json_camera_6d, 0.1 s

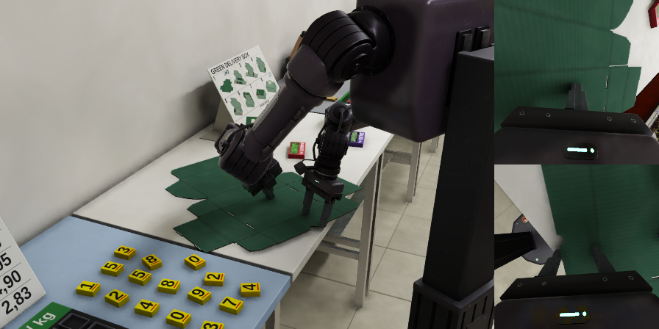R 181 141 1556, -19 92 34, -55 -39 74, 61. L 66 88 1675, 28 60 74, 74 -63 23, 0. Base. Camera 783, 0 -91 -41
{"right": {"position": [0.181, 0.141, 1.556], "rotation": [-0.812, 0.043, -0.582, -0.551, -0.386, 0.740], "gripper": 0.061}, "left": {"position": [0.066, 0.088, 1.675], "rotation": [-0.609, -0.485, 0.627, 0.740, -0.632, 0.230], "gripper": 0.000}, "base": [0.000, 0.000, 0.000]}

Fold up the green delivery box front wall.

{"right": {"position": [0.173, 0.132, 1.561], "rotation": [-0.762, 0.045, -0.646, -0.609, -0.389, 0.691], "gripper": 0.060}, "left": {"position": [0.067, 0.108, 1.680], "rotation": [-0.612, -0.476, 0.631, 0.741, -0.624, 0.248], "gripper": 0.000}, "base": [0.000, 0.000, 0.000]}
